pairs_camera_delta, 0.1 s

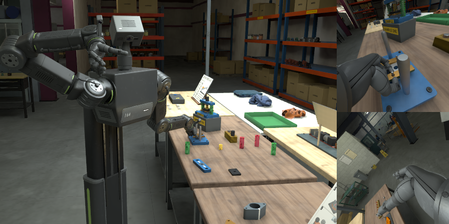R -159 -155 965, 84 34 -42, -54 47 -70, 81, tips 13 -10 103, 18 89 104, 3 90 105, -11 90 102, -24 88 86. L 192 172 2233, 47 83 28, 13 25 -96, 6, tips 15 -25 91, 15 -50 92, 5 -37 53, -8 -36 47, -18 -35 43. Base. Camera 714, 0 -97 -23

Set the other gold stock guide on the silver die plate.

R: position x=+0 y=+0 z=+0 rotation rx=+0.0 ry=+0.0 rz=+0.1 | L: position x=+0 y=+0 z=+0 grip=+1 thumb thumb_x=+0 thumb_y=+1 thumb_z=+0 index index_x=+0 index_y=-1 index_z=+0 middle middle_x=+0 middle_y=+0 middle_z=+0 ring ring_x=+0 ring_y=+0 ring_z=+0 little little_x=+0 little_y=+0 little_z=+0
